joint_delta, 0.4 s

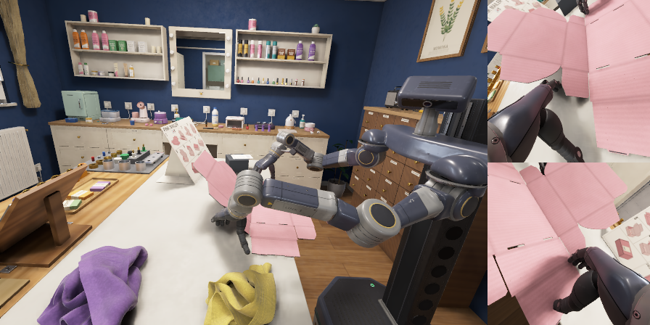R joints 48 70 -58 90 65 -83 2, 561 -220 818, 0 0 -100, 89 47 0, 84, tips 15 -2 124, 21 97 125, 4 98 126, -12 96 122, -27 96 106. L joints 20 88 -57 24 88 -86 -62, 679 216 811, -4 7 -100, -43 90 7, 96, tips 15 37 106, 21 -130 107, 4 -130 108, -13 -131 104, -31 -124 85. Torso joints 360. Base. Camera 667 796 1251, 0 -95 -32, -100 -1 5

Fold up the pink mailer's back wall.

R514500495493525501466501t500499500i500500500m500499500r500499500l500501500 L502498502504501500498500t500500500i499501500m500500500r500500500l500500499 B500500500
